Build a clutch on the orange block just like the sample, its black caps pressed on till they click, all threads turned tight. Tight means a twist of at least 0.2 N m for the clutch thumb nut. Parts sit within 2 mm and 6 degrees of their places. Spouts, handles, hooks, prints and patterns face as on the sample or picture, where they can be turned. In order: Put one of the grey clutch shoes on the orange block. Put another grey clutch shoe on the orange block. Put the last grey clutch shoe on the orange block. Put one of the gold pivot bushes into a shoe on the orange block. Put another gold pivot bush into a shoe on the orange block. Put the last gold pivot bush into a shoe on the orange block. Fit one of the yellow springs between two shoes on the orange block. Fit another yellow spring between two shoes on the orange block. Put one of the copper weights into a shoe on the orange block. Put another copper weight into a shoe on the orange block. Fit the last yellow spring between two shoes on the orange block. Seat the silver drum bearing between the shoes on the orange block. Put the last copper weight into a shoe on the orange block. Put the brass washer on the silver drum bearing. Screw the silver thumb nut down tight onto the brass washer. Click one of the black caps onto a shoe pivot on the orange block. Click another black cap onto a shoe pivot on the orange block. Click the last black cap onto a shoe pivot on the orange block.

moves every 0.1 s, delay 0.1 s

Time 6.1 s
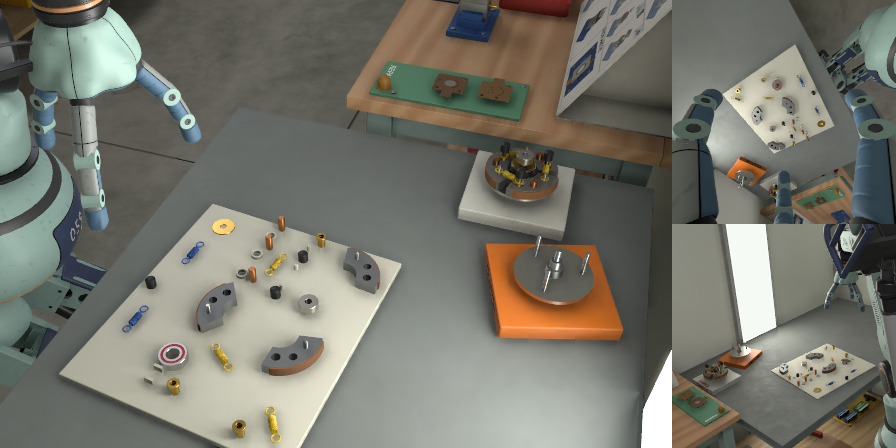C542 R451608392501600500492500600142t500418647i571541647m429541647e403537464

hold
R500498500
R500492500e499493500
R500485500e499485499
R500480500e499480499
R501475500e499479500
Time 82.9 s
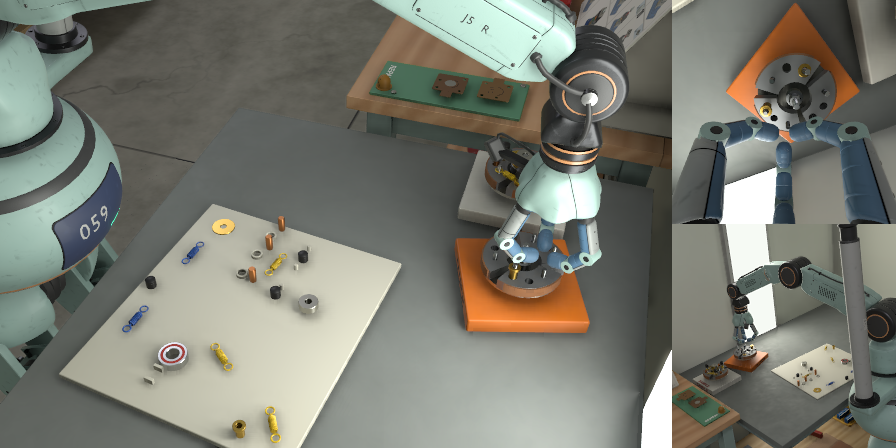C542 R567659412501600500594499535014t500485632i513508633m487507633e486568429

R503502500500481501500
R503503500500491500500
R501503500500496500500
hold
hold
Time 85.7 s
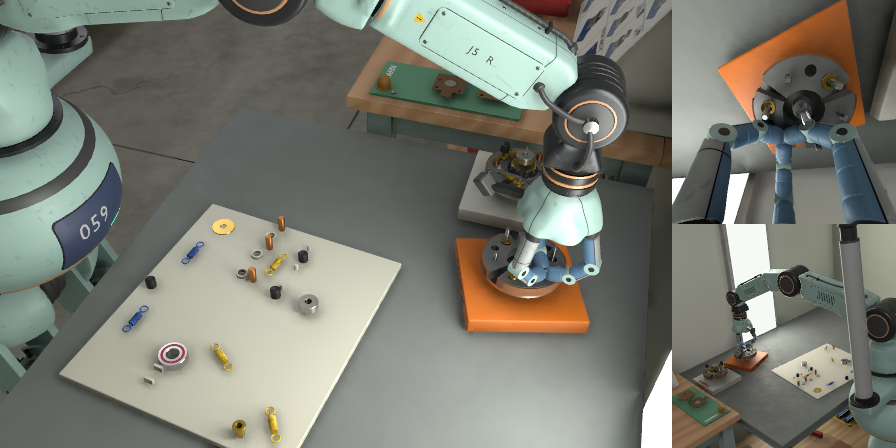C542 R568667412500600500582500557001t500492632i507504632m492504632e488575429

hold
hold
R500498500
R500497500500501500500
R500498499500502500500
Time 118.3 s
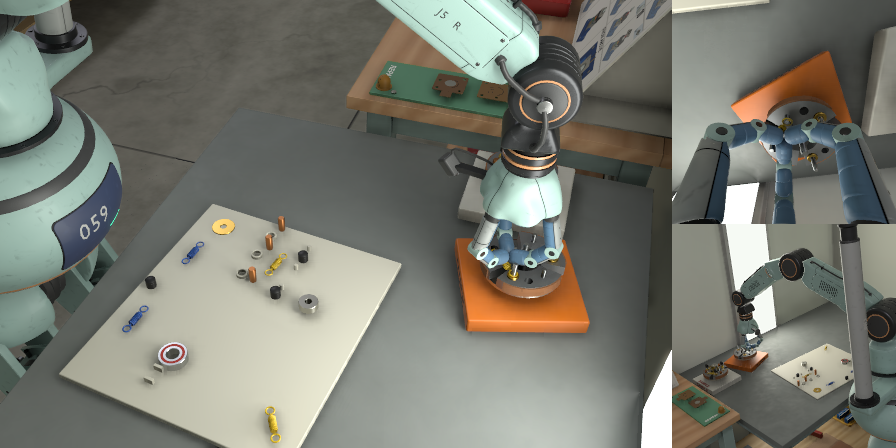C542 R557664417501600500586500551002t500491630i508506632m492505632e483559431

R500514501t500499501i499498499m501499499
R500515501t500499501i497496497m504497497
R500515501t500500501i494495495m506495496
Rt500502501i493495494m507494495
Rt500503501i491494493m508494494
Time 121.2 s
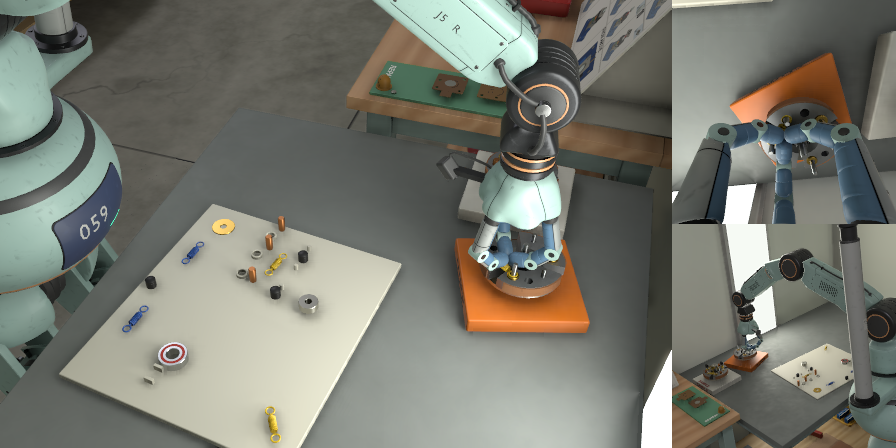C542 R557665417501600500584500554003t500491632i508505633m492505633e483559431

Rt500499501
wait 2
R499495500t500487501i509505500m491505500
R498487499t500485501
R493481495t500490500
R486480490500501500500t500498499
R474484481500502500500t500502499
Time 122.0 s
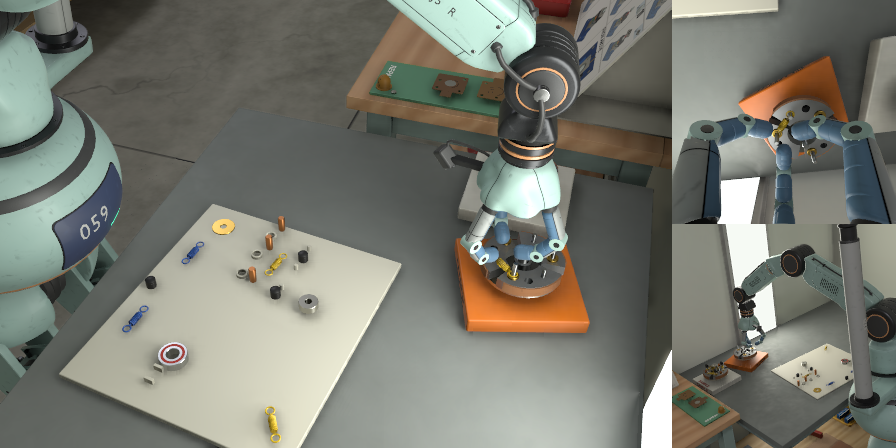C542 R554658415501600500585499553024t500478633i516509633m483509632e480552431

R463491473500503500500
R456496469500504501500
R455498468500505501500
R454500467500506501500
R454502468500506501500
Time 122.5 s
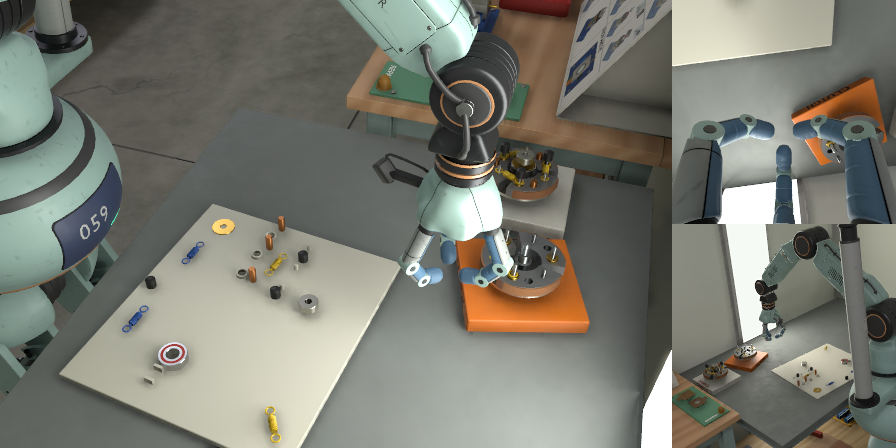C542 R532656398501600500589499546024t500480632i517510633m483510633e468538422

R455504469500505501500
R455505468500505500500
R456506468500506500500
R456508468500506501500
R457511469500506501500
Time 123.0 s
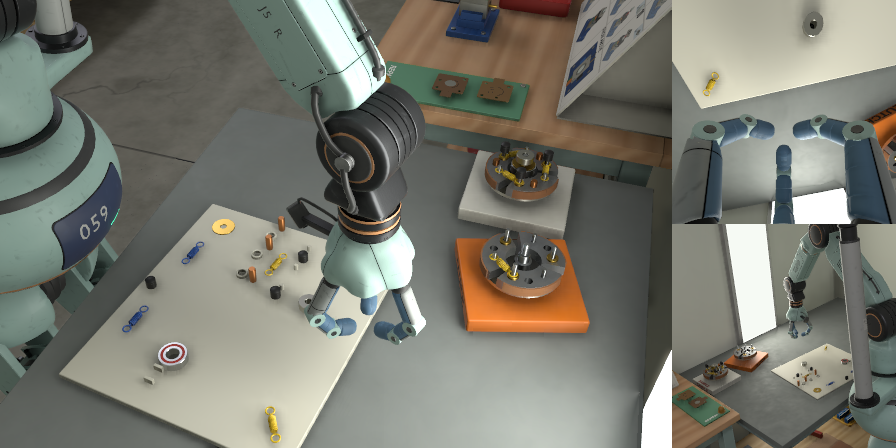C542 R508659380501600500593499537024t500480632i517510633m483510633e458532413

R458514471500506501500
R464517475499506501500
R471519479499505500500
R480520486500504500500
R488520491500503501500
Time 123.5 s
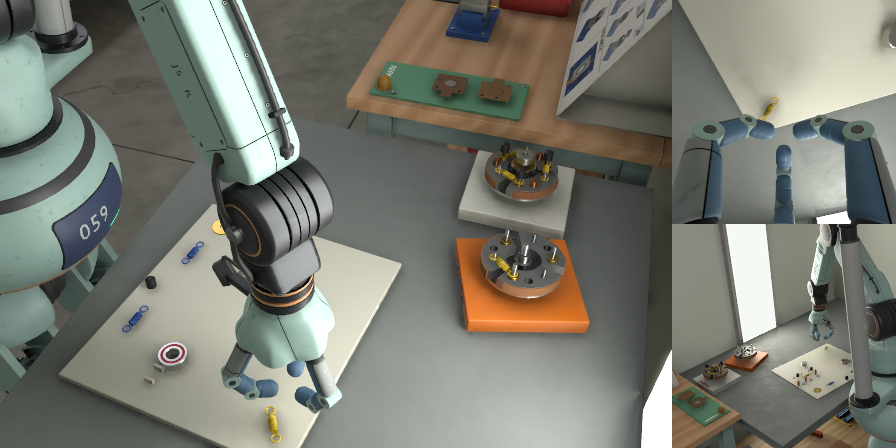C542 R490668367501600500596499527024t500480632i517510633m483510633e454535403

R494517496
R498512499
hold
hold
R500500500
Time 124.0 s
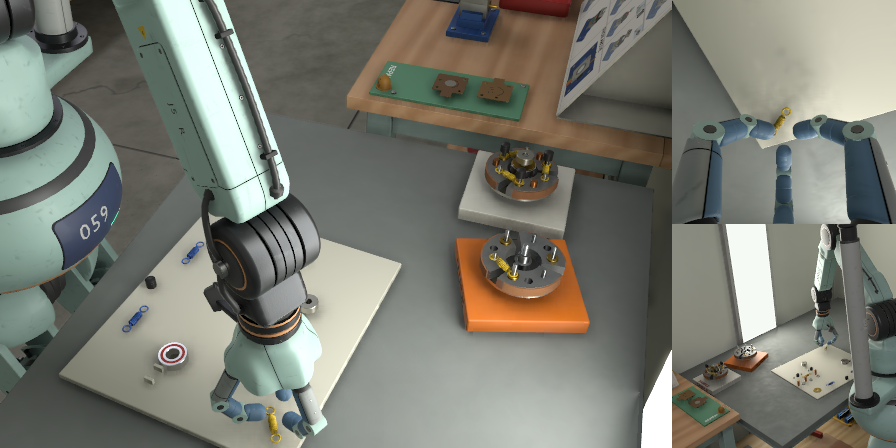C542 R489673366500600500597500526024t500480632i517510633m483510633e455538400

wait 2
R500503500500501500500
R500506500500502500500
R500508500500502500500
R500508500
R501507500
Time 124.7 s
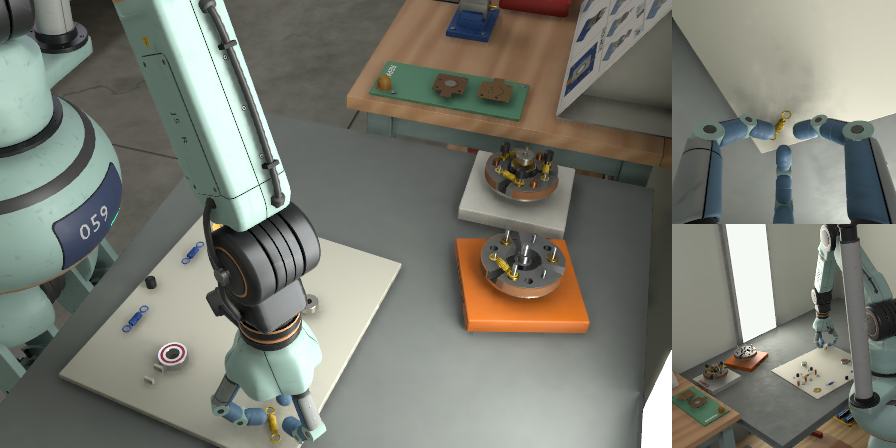C542 R489676366500600500597500523024t500480632i517510633m483510633e456540399

R501506500
R500505500
R499504500
hold
R500500500
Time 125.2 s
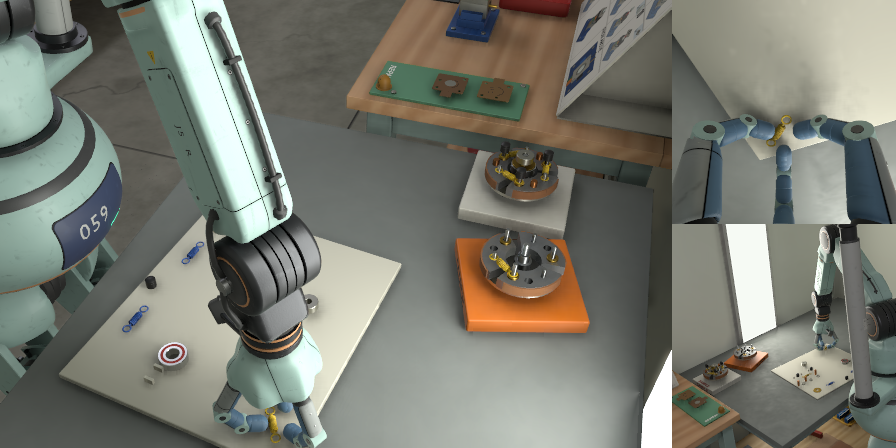C542 R489679366500600500597500523024t500480632i517510633m483510633e457542399

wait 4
Ri498499501m502499501
hold
hold
Ri498499500m502499500
Ri498499500m502499500
hold
Ri498499500m502499500
Ri498499500m502499500
Ri498499500m502499500
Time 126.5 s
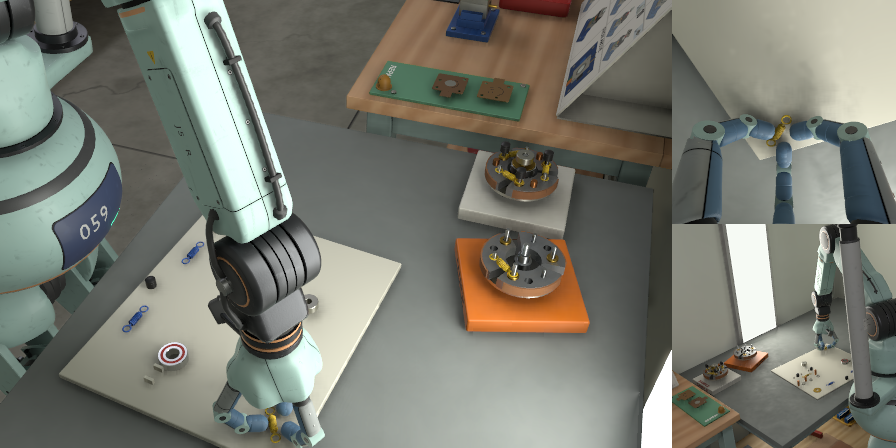C542 R489678366500600500597500523017t500480632i512507634m487507633e457542399

Ri497499499m502499500
Ri497498499m502499500
Rm503499499
Rt500506500i495497499m505497499
Rm505497499
Rt500506500i495497500m505497500
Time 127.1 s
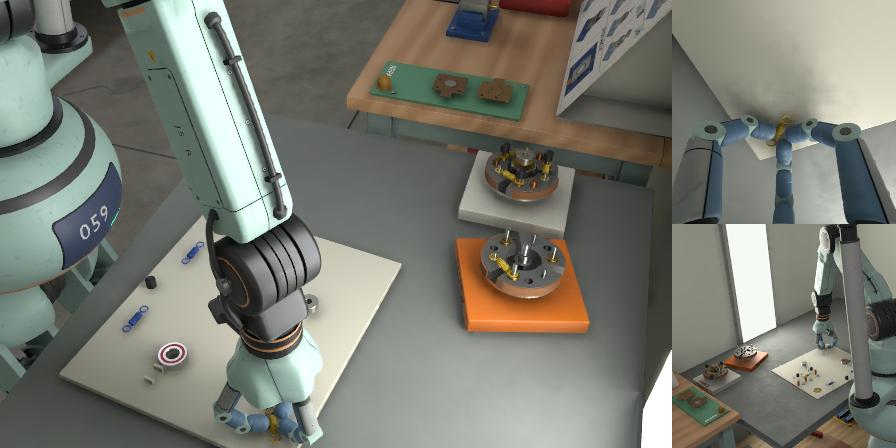C542 R489678366500600500597500523007t500484633i508505633m492505633e457542399

Rt500501500i500499500m504497500
Rt500502498i497498497m502498497
Rt500504497i496497495m504497495
hold
Rt500505498i495496497
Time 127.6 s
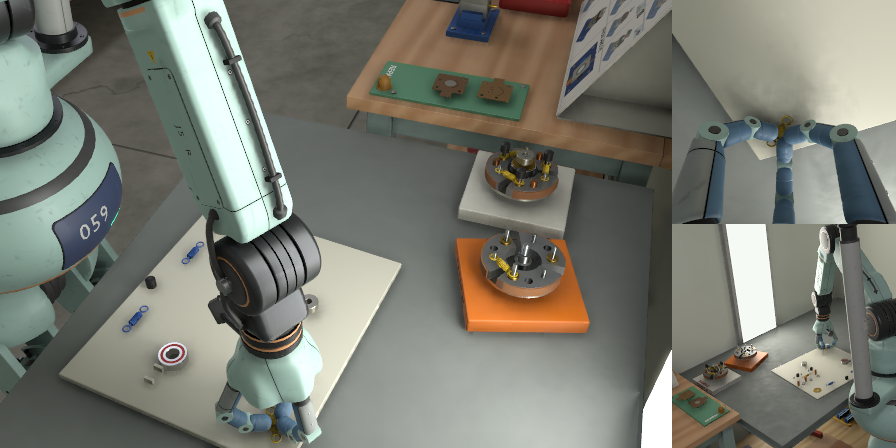C542 R489678366500600500597500523006t500484633i507505632m493505633e457542399

Ri495496497m505496497
hold
hold
R500494500
R500486500
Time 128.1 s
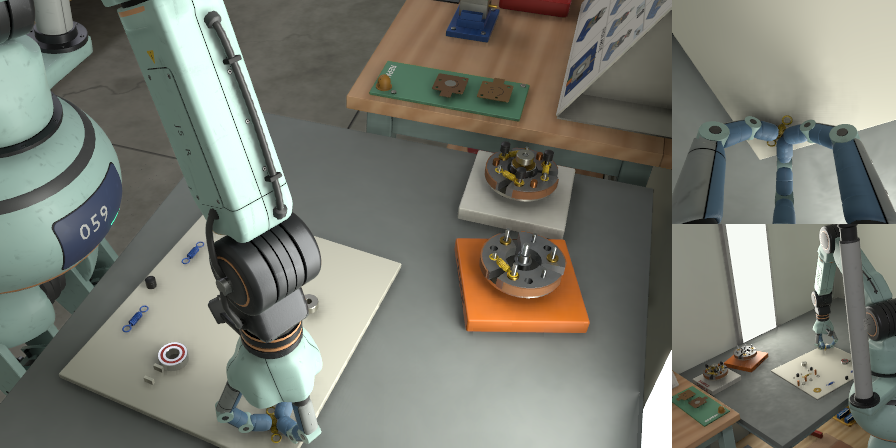C542 R489677366500600500597500523006t500484633i507505633m493505633e457541399

R502476501
R506469505500502500500
R518469514500508500500
R530472523500515500500
R538478529499522500500
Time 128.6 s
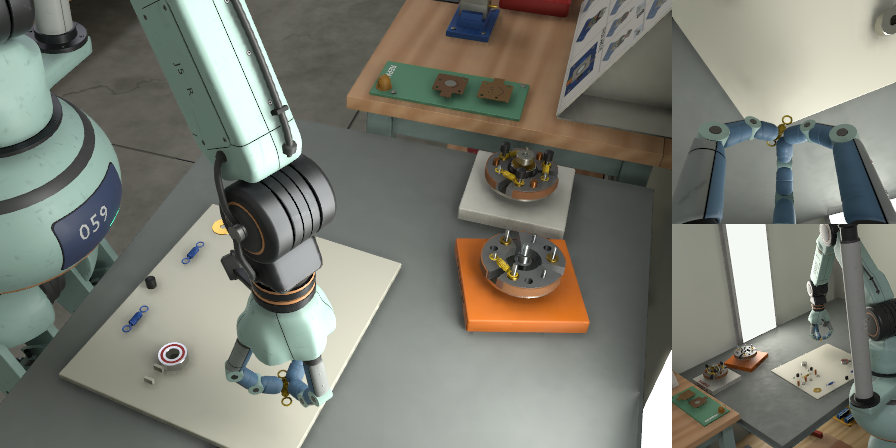C542 R496663372500600500599500512006t500484633i507505633m493505633e455532407

R541483532499527500500
R543488533500530499500
R544490534500532499500
R543493534500532499500
R544495534499532499500
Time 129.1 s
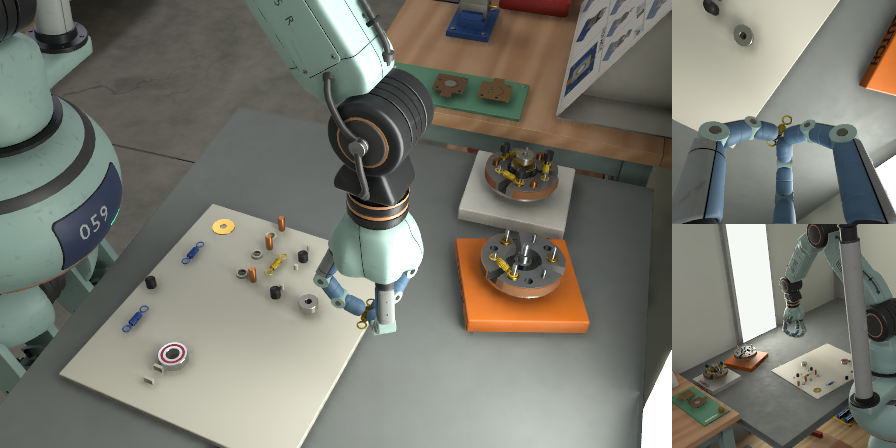C542 R519656390500600498591499458006t500484633i507505633m493505633e462533419

R545496534499532499500
R544497534500531498500
R544498534500532498500
R543500534499532498500t500505497m504495496
R543502534499532498500
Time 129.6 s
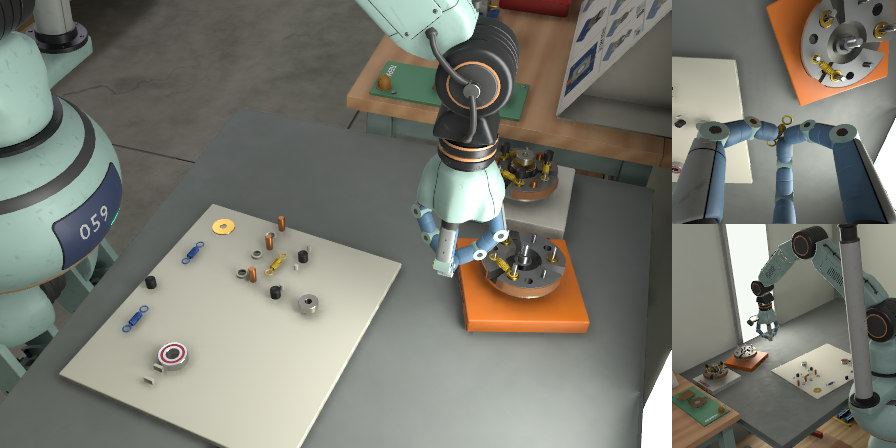C542 R542654409500600497552497415006t500484633i507505633m493505633e473542429

R542502533500531498500
R538504529500528498500
R532505525500524498500
R525508519500517499500
R517510513500510499500
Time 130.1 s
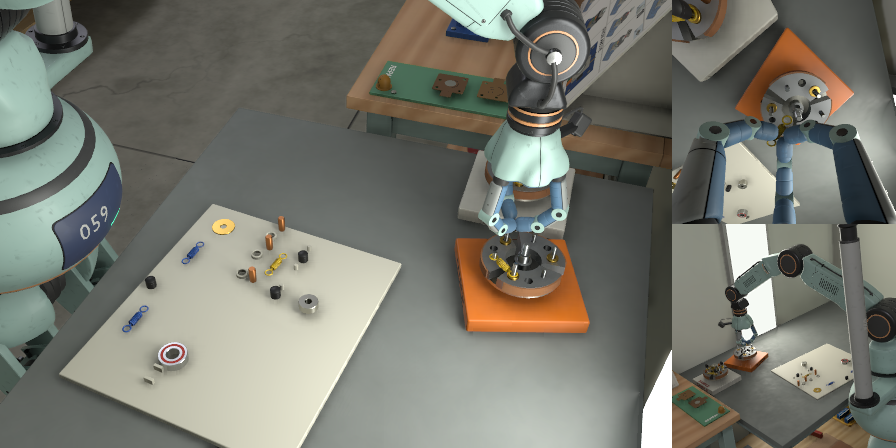C542 R561657425500600496507496400006t500484633i507505633m493504633e483557437

R510512507
R503510502500501499500
R500506500
hold
hold
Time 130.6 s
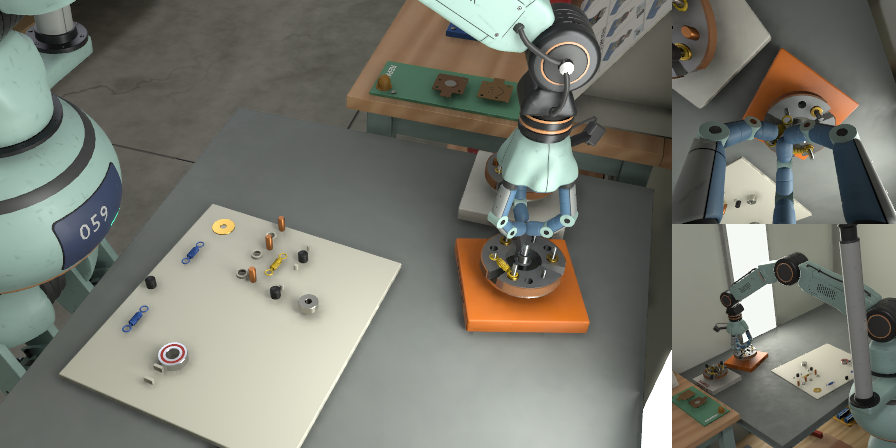C542 R563661427501600496503496400006t500484633i507505633m493504633e485561438

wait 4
R500501499
R500502499500500501500
R500502499
R500502500
R499503500
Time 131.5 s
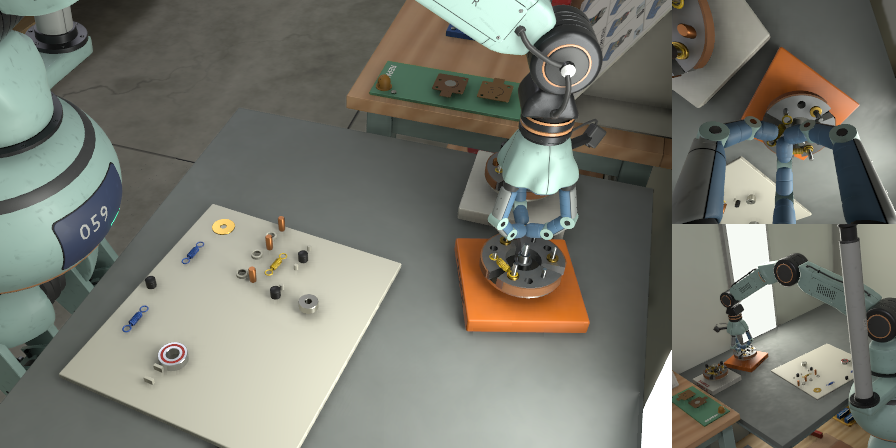C542 R563661426500600496503496400006t500484633i507505633m493504633e485562438

R499504500
R500504500
R500504500
hold
R500501500
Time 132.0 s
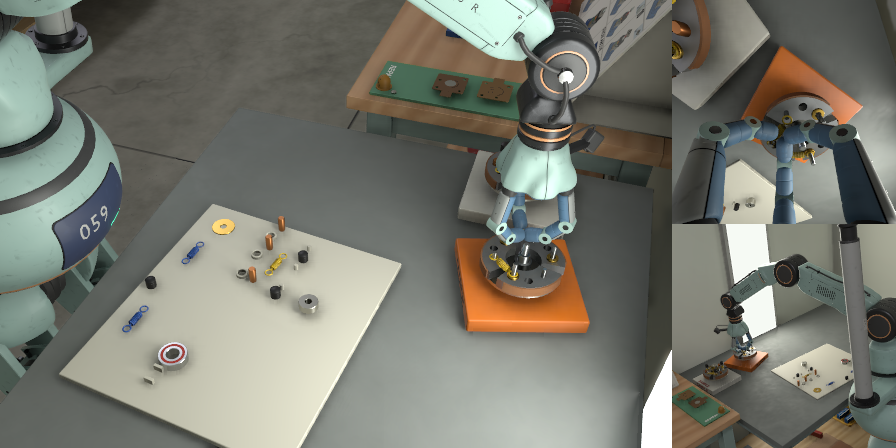C542 R563663426500600496503496400006t500484633i507505633m493504633e485563438

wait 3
Rm503494496
R500501500
R500502500
R500503500
R500503500
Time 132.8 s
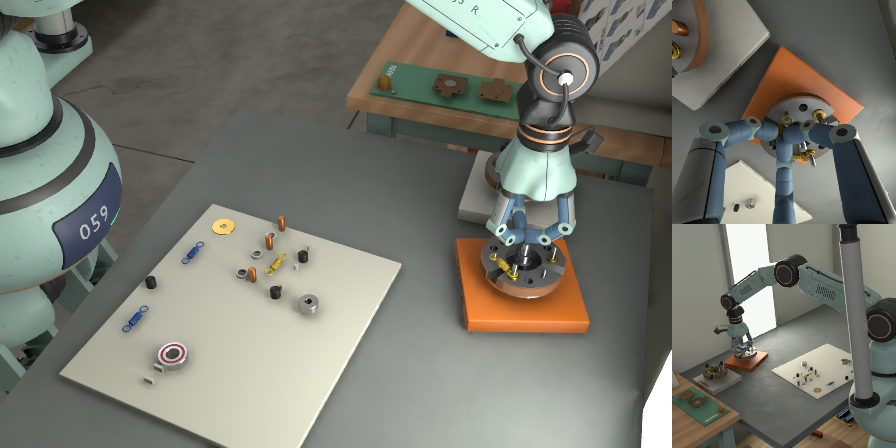C542 R563664426500600496503496400006t500484633i507504633m493504633e486563438

R500504500
R500504500
R500504500
R500504500
hold
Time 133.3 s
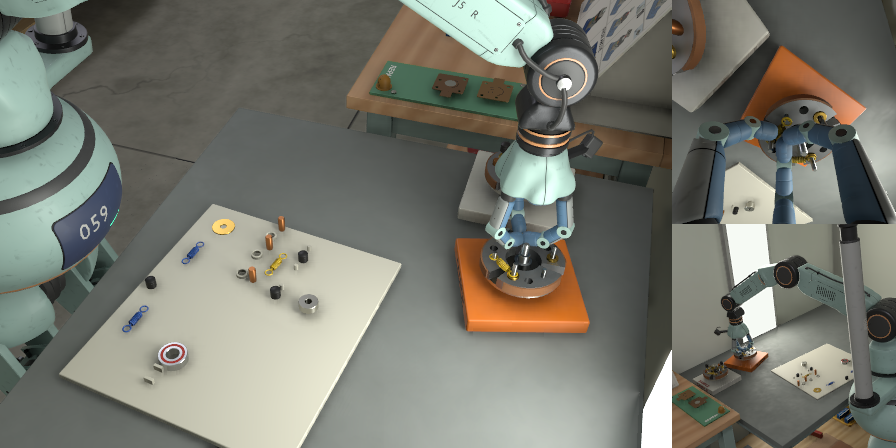C542 R563665426501600496503496400005t500484633i506504632m493504633e486564437

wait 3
R500503500500501500500t500503499i498498499m501497499
R500502501500502500500t500500501i499500500m501500500
R500500501t500498500i502501500m498501500
R500499501t500497500i503501500
R500496501
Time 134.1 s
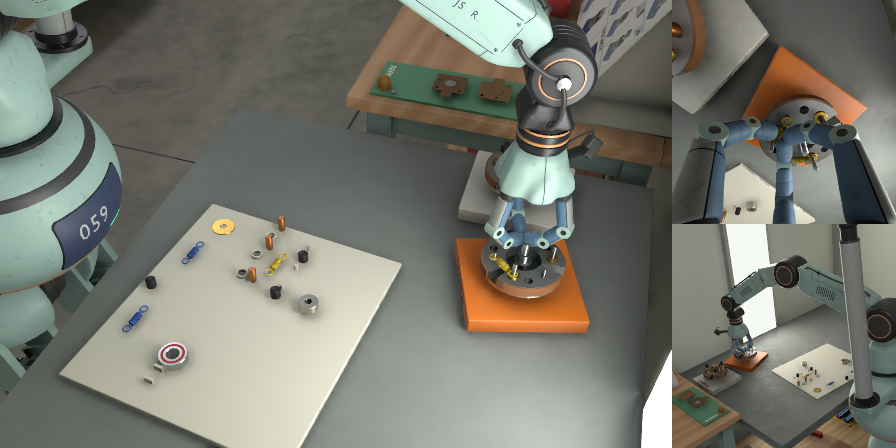C542 R563665426500600496501496400008t500482633i507505633m492505633e486564438

R500494501t500501500i505503500m496502500
R500495501t500503500i504502500
Rt500504500
Rm498501500
Ri501500500
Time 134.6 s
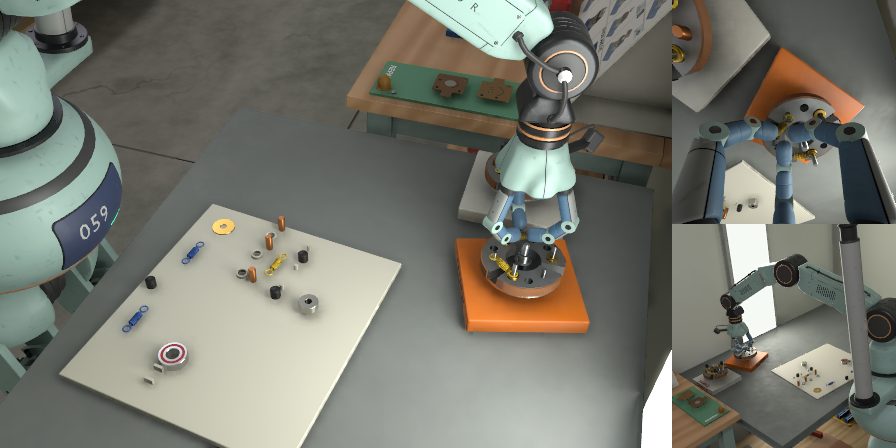C542 R563663427500600496501496400013t500485633i512507633m488507633e485562438

Rt500506500i497497500m504498500
R501500499502500500500t500504497i496497497m505497497
R502501499504500500500t500504500i497498500m504498500
Rt500504497i494497496m506497496
R501502500t500501501i499500501m500500501
R500506500t500503498i496498498m504497497
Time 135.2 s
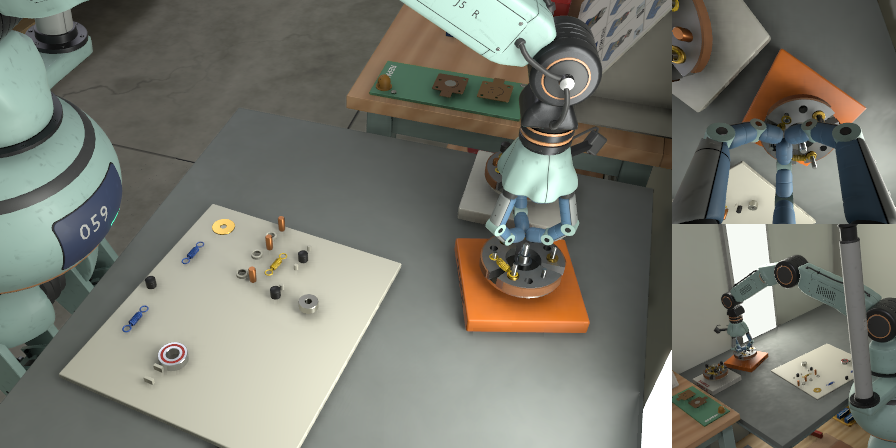C542 R564664427500600500501500400001t500491631i507504631m493504631e486564437

R500511500t500499501i501501501m499500501
R500515500t500499502i501501501
R500519500t500498502i500499501m501500500
R499521500t500500502i497497499m503497499
R499521500t500502501i495496497m506495496
